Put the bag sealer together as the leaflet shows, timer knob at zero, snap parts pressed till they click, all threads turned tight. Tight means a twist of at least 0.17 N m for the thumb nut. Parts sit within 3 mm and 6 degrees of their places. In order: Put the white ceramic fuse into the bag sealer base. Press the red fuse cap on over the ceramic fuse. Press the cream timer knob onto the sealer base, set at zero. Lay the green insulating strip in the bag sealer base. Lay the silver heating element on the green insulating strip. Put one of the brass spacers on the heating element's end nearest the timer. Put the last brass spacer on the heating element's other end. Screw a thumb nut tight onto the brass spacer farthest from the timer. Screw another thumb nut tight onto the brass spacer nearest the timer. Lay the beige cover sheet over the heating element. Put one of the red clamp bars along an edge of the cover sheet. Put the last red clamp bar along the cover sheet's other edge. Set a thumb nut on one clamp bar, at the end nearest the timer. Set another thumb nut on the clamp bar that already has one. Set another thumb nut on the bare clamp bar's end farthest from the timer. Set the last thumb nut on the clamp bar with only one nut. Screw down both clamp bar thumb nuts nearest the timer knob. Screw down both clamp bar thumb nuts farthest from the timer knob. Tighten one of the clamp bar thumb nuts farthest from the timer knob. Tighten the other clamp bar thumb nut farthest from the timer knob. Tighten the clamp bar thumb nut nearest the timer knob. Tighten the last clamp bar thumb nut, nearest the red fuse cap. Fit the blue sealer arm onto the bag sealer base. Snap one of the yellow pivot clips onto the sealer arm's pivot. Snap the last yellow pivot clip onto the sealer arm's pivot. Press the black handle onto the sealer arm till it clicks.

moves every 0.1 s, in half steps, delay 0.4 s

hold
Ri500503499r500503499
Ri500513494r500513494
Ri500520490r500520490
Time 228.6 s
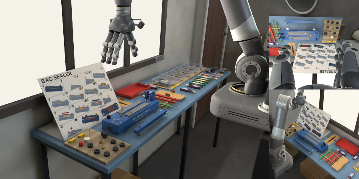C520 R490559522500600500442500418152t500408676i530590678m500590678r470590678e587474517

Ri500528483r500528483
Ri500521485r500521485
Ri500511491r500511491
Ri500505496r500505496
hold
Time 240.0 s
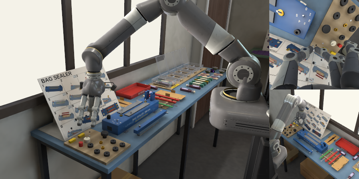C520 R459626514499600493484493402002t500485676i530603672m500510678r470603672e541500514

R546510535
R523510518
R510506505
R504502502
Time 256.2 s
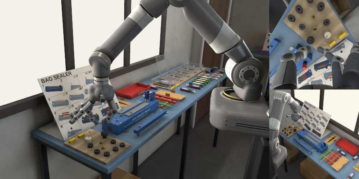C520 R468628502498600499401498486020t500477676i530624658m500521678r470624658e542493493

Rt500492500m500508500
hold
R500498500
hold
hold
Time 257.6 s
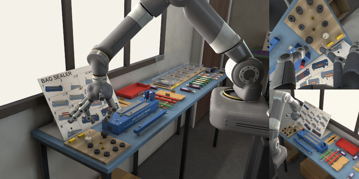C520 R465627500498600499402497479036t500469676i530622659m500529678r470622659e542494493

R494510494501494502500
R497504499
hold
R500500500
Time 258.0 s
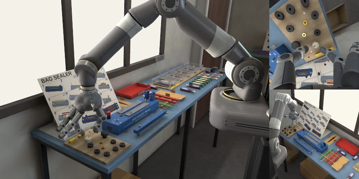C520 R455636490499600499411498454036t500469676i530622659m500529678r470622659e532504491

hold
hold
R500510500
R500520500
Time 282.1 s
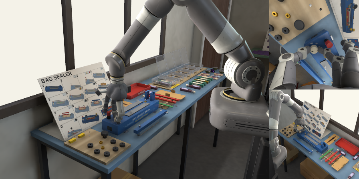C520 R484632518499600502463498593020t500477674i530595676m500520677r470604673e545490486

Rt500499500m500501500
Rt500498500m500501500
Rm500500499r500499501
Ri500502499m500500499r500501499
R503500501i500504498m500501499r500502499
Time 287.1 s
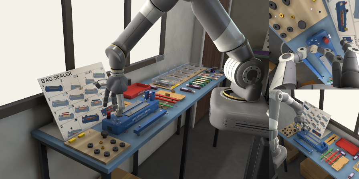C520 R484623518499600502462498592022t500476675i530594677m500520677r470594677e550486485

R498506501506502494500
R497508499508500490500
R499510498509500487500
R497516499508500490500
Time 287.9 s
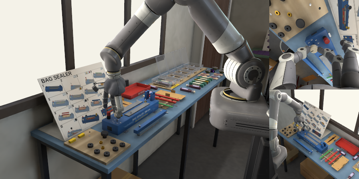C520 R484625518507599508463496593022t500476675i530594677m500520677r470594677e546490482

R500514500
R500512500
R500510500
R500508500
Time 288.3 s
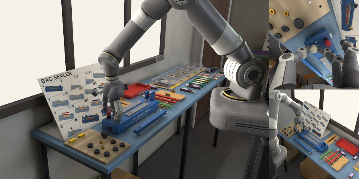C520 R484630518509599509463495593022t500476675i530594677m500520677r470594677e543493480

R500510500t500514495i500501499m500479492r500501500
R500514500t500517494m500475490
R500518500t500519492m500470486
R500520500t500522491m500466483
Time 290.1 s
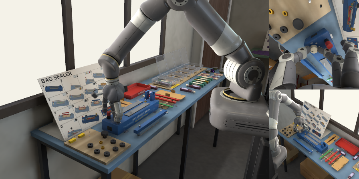C520 R484631518509599509463495593020t500477674i530595676m500520677r470595677e542494480

Rt500504499i500503499m500493498r500502499
R500498500t500503499i500504498m500496499r500504498e498502494
Rt500502499i500507497m500497499r500507497
R500496500t500501499i500510496m500498499r500510496
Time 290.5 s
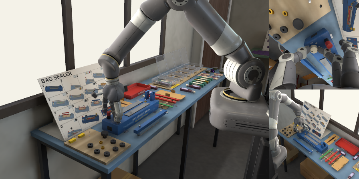C520 R484631518509599509463495593021t500476675i530590678m500520677r470591678e542494480

Rt500501500i500511494r500511494
R500498500i500510495r500510495
Rt500502500i500508495r500508495
hold
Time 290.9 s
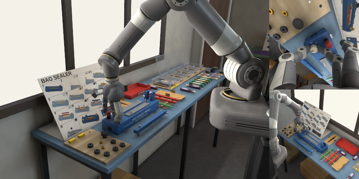C520 R484631518509599509463495593024t500474675i530595676m500522678r470595676e542494479

hold
Rt500506498i500503498m500493498r500503498
R500498500t500511496i500499501m500486495r500499500
R500488500t500514495i500494503m500480493r500494503
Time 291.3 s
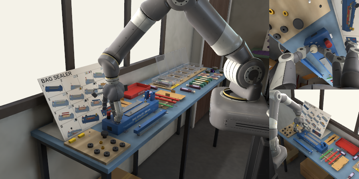C520 R484630518509599509463495593024t500474676i530607670m500522677r470607670e542494479

R500478500i500492505r500492505
R502476499i500492505r500494504
R503478501t500513495i500492504r500494504
R501486502r500493503
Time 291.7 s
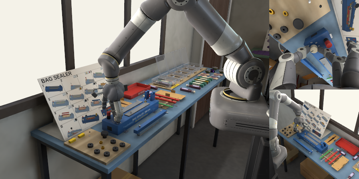C520 R484630518509599509463495593023t500475675i530610668m500521677r470609668e542494479

R498494501
Ri500498501r500496502
R500500500
hold
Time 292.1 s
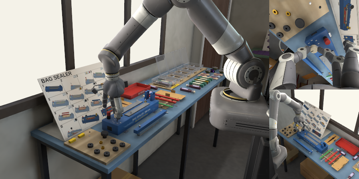C520 R484625517509599509462495593021t500476675i530600674m500520677r470601673e545491479

hold
R500504500
R500510500
R500514500
R500516500
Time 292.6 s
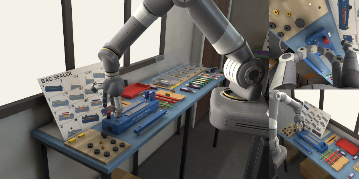C520 R484625518509599509463495593021t500476675i530596676m500521677r470595676e545491479

R500518500
R500518500
R500514500
R500510500
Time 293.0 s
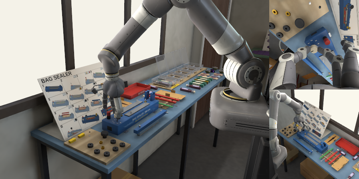C520 R484626518509599509463495593021t500476675i530595676m500521677r470595676e544492479

R500510500
R500510500
R500508500
R502508499t500514495i500499500m500478492
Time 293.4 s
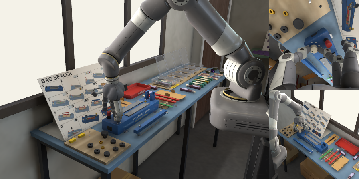C520 R484630518509599509463495593021t500476675i530595676m500521677r470595676e542494479

R500512500t500517494m500474489
R500516500t500520492m500469486
R500518500t500523491m500465483
R500520500t500524490m500460479
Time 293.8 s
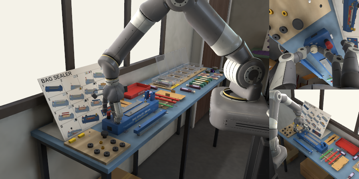C520 R484632518509599509463495593021t500476675i530595676m500521677r470595676e541494479

R501522502t500527489m500457476
R501520502
R501514502
R501508502
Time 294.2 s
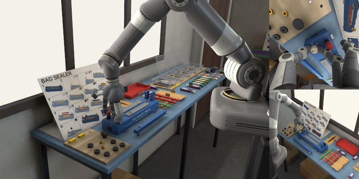C520 R484632517509599509462495593020t500477674i530594676m500521677r470595676e541495480

R501504502
R501500502
hold
hold
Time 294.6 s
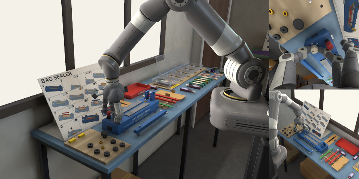C520 R484632517509599508462495592020t500478674i530594676m500521677r470595676e541495480

Rt500524489m500461479r500499500
Rt500527487m500457476
Rt500525489m500460479
R500500500t500520492i500498501m500467484r500498501
Rt500514495i500496502m500475490r500497501
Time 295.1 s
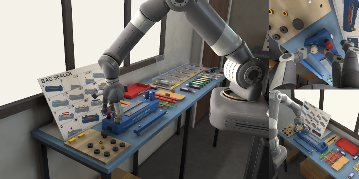C520 R484632518509599509463495593020t500477674i530594676m500521677r470594677e541494479

Rt500509497m500483494r500496502
Rt500503499i500494502m500492497r500495502
R500498500t500501500i500503499m500497499r500502499
R500496500t500501500i500511495r500511495
R500496500i500515493r500515493
R500494500i500513493r500514493
Ri500509495m500497499r500509495
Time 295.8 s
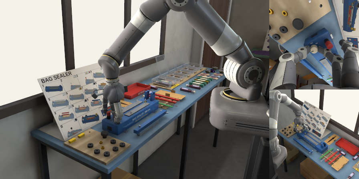C520 R484632518509599509463495593022t500476675i530589678m500522678r470589678e541494479

R500496500
Ri500504498r500504497
Ri500504498r500504498
Rt500501500i500504498m500498500r500504498
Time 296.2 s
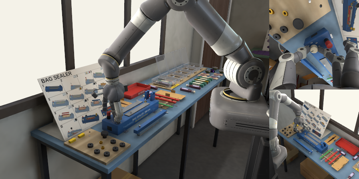C520 R484631518509599509463495593024t500475675i530604671m500522678r470605671e542494479

Ri500503498r500503498
Rt500503499i500503498m500496499r500503498
Rt500507497i500500499m500489496r500501499
R500498500t500512495i500496502m500482493r500496503
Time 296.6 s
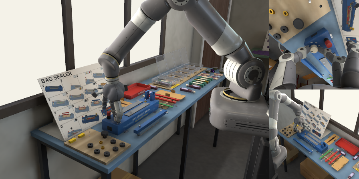C520 R484630518509599509463495593024t500475675i530610668m500522678r470610668e542494479

R500490500t500514495i500492505m500480492r500492505
R500480500i500492505r500492505
R500466500i500492505r500493504
R500454500i500492505r500493504
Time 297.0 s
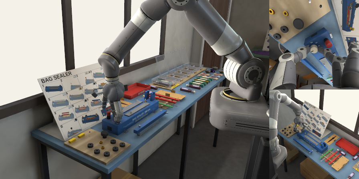C520 R484630518509599509463495593022t500476675i530611667m500521677r470612667e542494479

R500448500i500492504r500493504
R501450502
R500462500t500516494m500476490r500496502
R500478500t500519493i500498501m500471488
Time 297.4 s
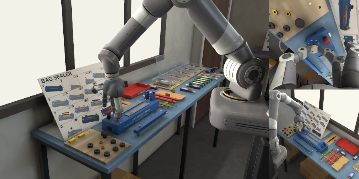C520 R484625517509599509463495593021t500477675i530603672m500521677r470604672e544491479

R500490500t500518493i500498501m500472488r500498501
R500496500t500512496i500497501m500480493r500497501
R500498500i500498501
hold
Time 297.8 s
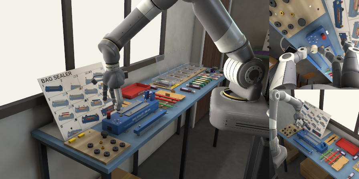C520 R484615517508599509463494593021t500477675i530596676m500521677r470598675e550487479

Ri500501500
hold
R500502500
R500508500
R500520500500498500500
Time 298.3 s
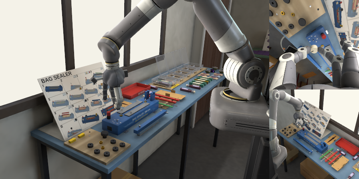C520 R484614517509599509463495593021t500477675i530594677m500521678r470594677e550486479

R500536500
R499548498500498500500
R500546500
R500538500t500514494m500478491
R500526500t500517493m500474489
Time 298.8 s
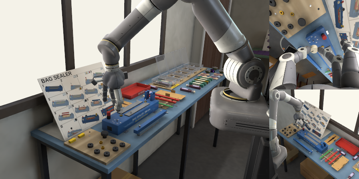C520 R484618517509599509462495592021t500477675i530594677m500521678r470594677e548488479

R502518499t500513495i500499500m500480492r500499500
R502514499
R500514500
R500512500i500501500r500501500
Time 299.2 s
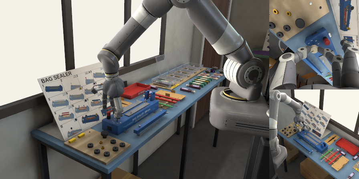C520 R484627517509599510461495592021t500477675i530594677m500521678r470594677e544492479

R500510500
R500508500
R500508500
R500510500
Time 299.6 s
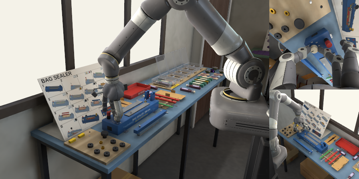C520 R484630517509599510461495592021t500477675i530594677m500521678r470594677e542494479

R500510500
R500512500t500515494m500475490
R500516500t500518493i500500499m500471487
R500518500t500521491m500466484
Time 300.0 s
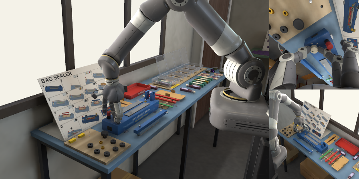C520 R484632517509599510461495592021t500477675i530594677m500521678r470594677e541494479

R501520502t500522491m500462480
Rt500525489m500458477
R501520502t500526489m500456476
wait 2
R501514502
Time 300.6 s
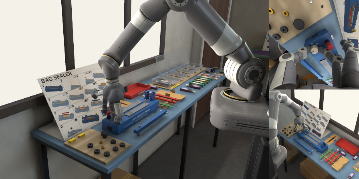C520 R484632517508599509461495592020t500478674i530594676m500521677r470594677e541495480

R501508502
R501504502
R500500500
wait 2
Rt500522491i500499501m500463481r500499500
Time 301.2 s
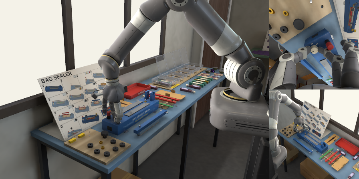C520 R484632517509599509461495592020t500478674i530594676m500521677r470594677e541494480

Rt500517494m500470487
R501500502t500512496m500478491
Rt500508498m500484494
R500498500t500506498m500488496
R500496500t500504499m500492498
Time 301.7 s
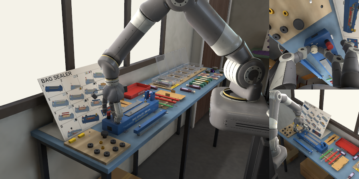C520 R484632517509599509461495592020t500478674i530594676m500521677r470594677e541494479

R500494500t500502500i500501499m500495499r500502499
R500494500t500501500i500507497m500498499r500507497
Ri500511495m500497499r500511495
Ri500512494r500511494
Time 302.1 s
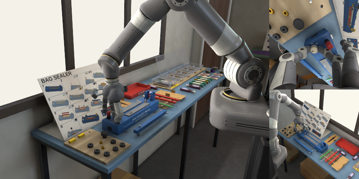C520 R484631517509599510461495592022t500476675i530593677m500521678r470593677e541494479

Ri500509495r500509495
hold
Rt500503499i500505496m500496499r500506497
R500502500t500508497i500503498m500489496r500503498
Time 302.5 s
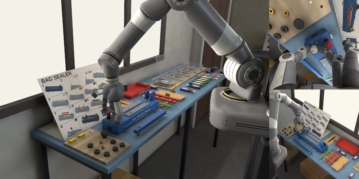C520 R484631517509599510461495592024t500475676i530602673m500522678r470602673e542494479

R500504500i500501500r500499500
R500504500t500502499i500499501m500497499
Rt500498500i500497502m500501500r500499501
Rt500497500i500498501m500503500
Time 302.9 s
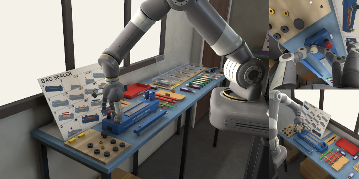C520 R484631517509599510461495592023t500475676i530609668m500522678r470610668e542494479

Rt500497500m500503500
hold
Ri500506496m500502500r500505497
Ri500511492r500510493
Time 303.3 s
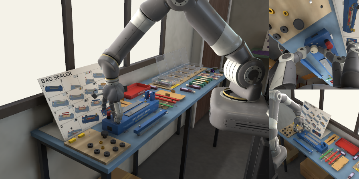C520 R484631517509599510461495592025t500475675i530608669m500523678r470609669e542494479

R500496500i500512491r500511492
R503494501498498504500i500510492
R504490502497498507500i500507495r500506495
R505486504496500509500r500505496
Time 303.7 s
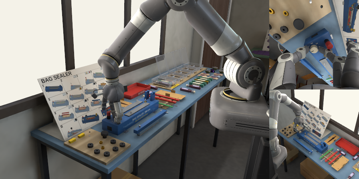C520 R484631517509599510461495592030t500472675i530613666m500526678r470614666e542494479

R507484503495500510500i500502498
R504486502495500510500
R503490501495500508500t500503500i500501499m500496500
R503496501498500504500r500502498
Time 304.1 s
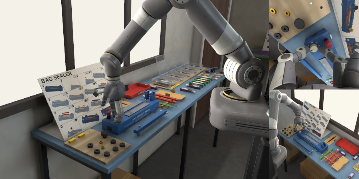C520 R484630518505600508460494592030t500472675i530623658m500526678r470621660e543492480

Rt500504500m500496500
R500502500t500503501m500495500
Rt500503501
R500504500t500504500m500495500r500503497
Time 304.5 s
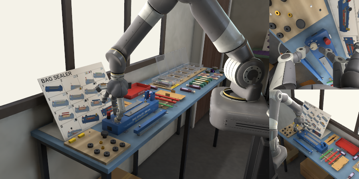C520 R485627518499600505461495592028t500473675i530625657m500524678r470622659e548488484

Rt500505500m500495500
R500502500t500505500m500495500
R500502500t500505500m500495500
R500502500t500505500m500495500
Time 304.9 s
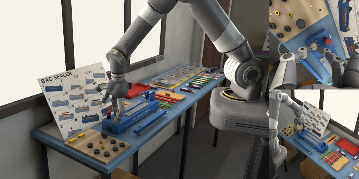C520 R485627518498600505461495592019t500477676i530625657m500519678r470622660e548488484

R500502500t500505500m500499500
R500506500t500505500m500501500
R500508500t500505500m500501500
R502512499t500505500
